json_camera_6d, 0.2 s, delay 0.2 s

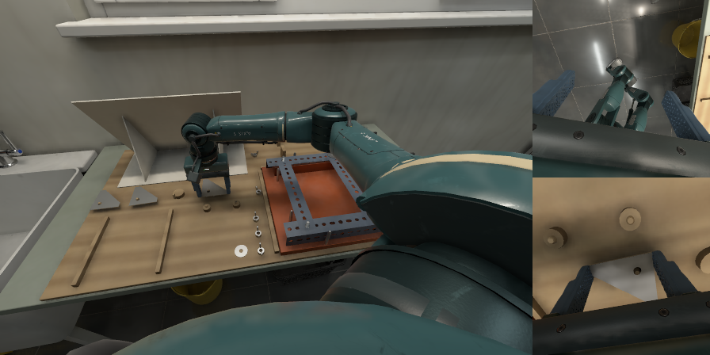R -158 41 624, 0 73 68, -99 11 -11, 75. L -441 226 48, 0 73 69, 22 -67 71, 110. Base. Head -39 43. Camera 487, 0 -73 -68
{"right": {"position": [-0.158, 0.041, 0.624], "rotation": [0.154, 0.670, -0.726, -0.988, 0.106, -0.113], "gripper": 0.075}, "left": {"position": [-0.441, 0.226, 0.048], "rotation": [-0.976, -0.153, 0.156, 0.218, -0.670, 0.710], "gripper": 0.110}, "base": [0.000, 0.000, 0.000], "head": [-0.680, 0.750]}

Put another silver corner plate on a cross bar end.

{"right": {"position": [-0.158, 0.031, 0.616], "rotation": [0.154, 0.671, -0.725, -0.988, 0.105, -0.113], "gripper": 0.065}, "left": {"position": [-0.441, 0.226, 0.047], "rotation": [-0.976, -0.153, 0.156, 0.218, -0.670, 0.710], "gripper": 0.110}, "base": [0.000, 0.000, 0.000], "head": [-0.680, 0.750]}
